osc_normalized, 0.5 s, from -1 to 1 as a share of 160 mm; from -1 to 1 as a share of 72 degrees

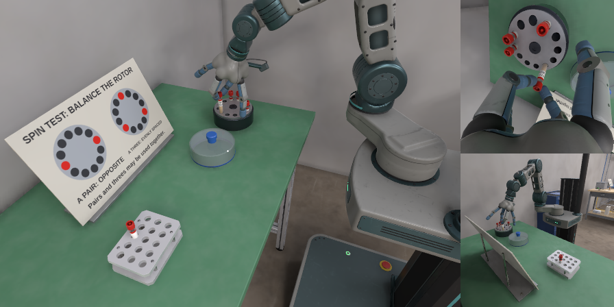R 609 -81 125, 41 -10 -91, 25 97 0, 11, tips 0 -14 157, 99 0 155, 0 17 157, -99 0 155. Camera 218 687 610, 33 -68 -65, -91 -40 -4

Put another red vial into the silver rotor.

[-0.001, -0.002, -0.079, 0.000, 0.000, 0.000, 1.00, 0.000, 0.000, 0.000, 0.000, 0.000, 0.000, 0.000, 0.000, 0.000, 0.000, 0.000, 0.000]
